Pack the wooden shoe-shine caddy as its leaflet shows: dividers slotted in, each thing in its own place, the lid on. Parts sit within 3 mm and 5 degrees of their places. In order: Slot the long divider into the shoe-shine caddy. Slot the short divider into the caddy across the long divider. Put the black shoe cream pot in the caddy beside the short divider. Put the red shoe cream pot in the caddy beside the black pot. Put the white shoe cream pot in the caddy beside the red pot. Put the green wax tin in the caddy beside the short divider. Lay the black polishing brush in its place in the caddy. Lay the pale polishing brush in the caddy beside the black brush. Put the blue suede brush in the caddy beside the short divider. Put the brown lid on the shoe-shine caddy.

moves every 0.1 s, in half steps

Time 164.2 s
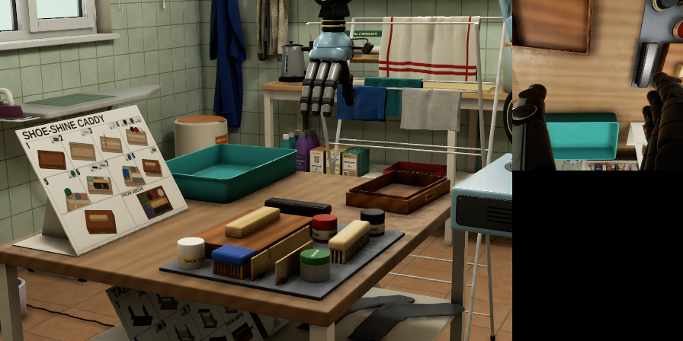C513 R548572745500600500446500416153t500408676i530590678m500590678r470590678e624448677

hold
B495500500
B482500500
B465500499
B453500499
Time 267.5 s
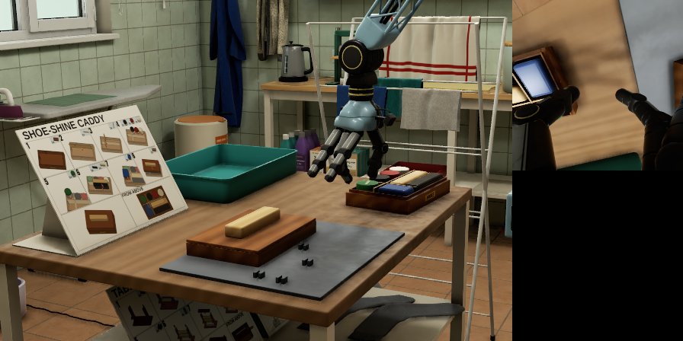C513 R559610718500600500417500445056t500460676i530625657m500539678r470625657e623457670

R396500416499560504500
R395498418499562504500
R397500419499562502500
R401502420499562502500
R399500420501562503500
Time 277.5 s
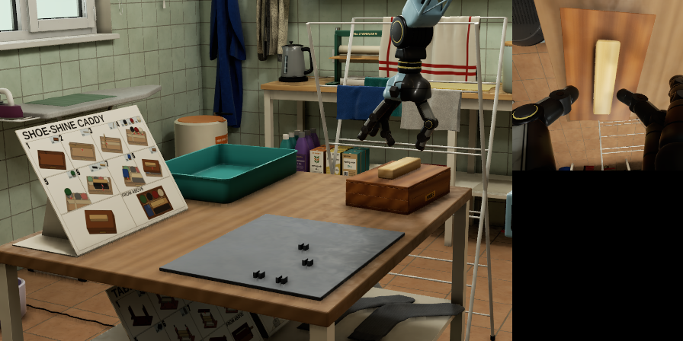C513 R596597758497600503419496558060t500458676i530612667m500541678r470611667e631456674

R533444442i500512491r500513490
R529458449i500510492r500510492
R520470462r500506495
R509484480i500503497r500503497
R505494493t500499500r500502499
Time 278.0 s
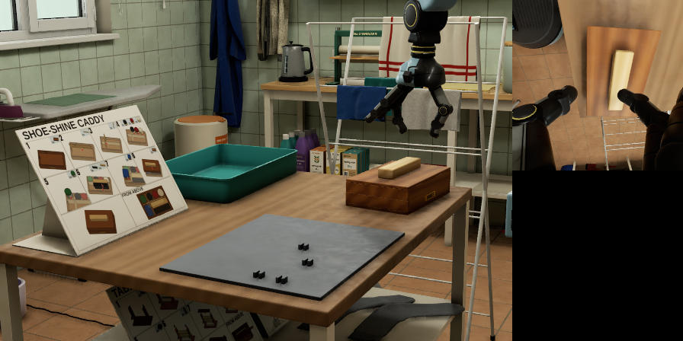C513 R602589748497600503419496558062t500457676i530623659m500542678r470624657e639449661

hold
Ri500504497
hold
Ri500503498
hold
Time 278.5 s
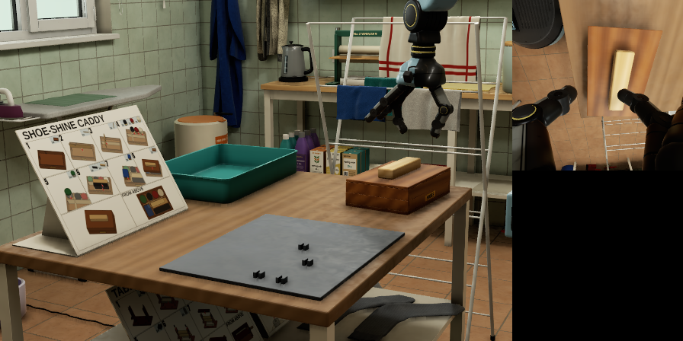C513 R602589748497600503419496558063t500456676i530626656m500542678r470624658e639449661

Rr500501499
hold
hold
hold
hold
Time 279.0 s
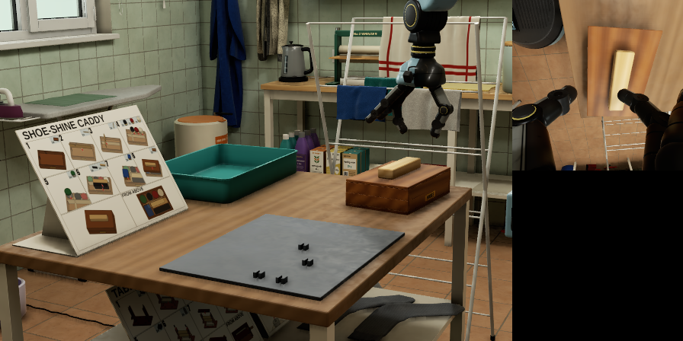C513 R602589748497600503419496558063t500456676i530624658m500542678r470623658e639449661

hold
hold
Rr500502498
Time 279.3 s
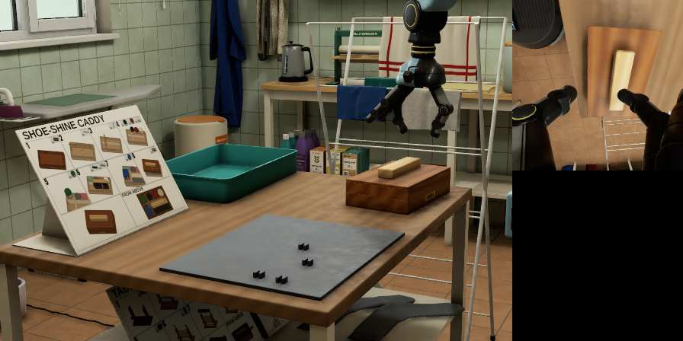C513 R602589748497600503419496558063t500456676i530624658m500542678r470623658e639449661

done
